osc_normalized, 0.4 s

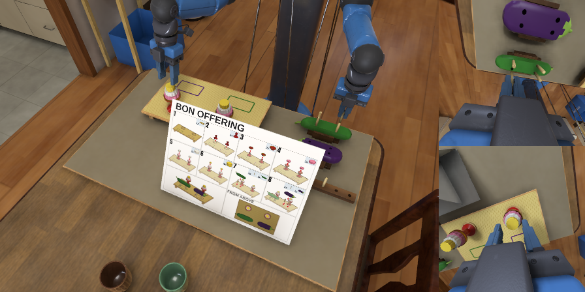R 468 -269 921, 17 -3 -98, -16 -99 0, 43. L 320 285 851, -8 0 -100, 0 -100 0, 7. Base. Camera 1095 247 1595, -53 -29 -80, -44 90 -3

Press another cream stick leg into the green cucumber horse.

[0.000, 0.000, 0.000, 0.000, 0.000, 0.000, 0.08, 0.023, -0.002, -0.109, 0.004, 0.062, 0.000, 1.00, 0.000, 0.000, 0.000]
